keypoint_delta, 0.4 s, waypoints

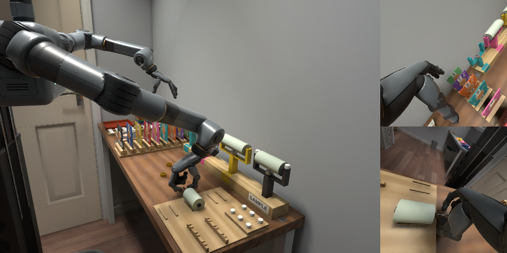R -12 460 750, 7 99 -13, -100 6 -5, 6, tips 17 30 108, 25 62 109, 6 43 75, -13 40 66. L -135 224 1285, 0 100 0, -99 0 -16, 96, tips 17 13 122, 29 -106 123, 6 -107 125, -18 -107 121. Base. Camera 476, 0 29 96, 100 -2 0

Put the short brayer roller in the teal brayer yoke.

R487499529504501505495501502t500500500i500500500m500500500r500500500 B500500500
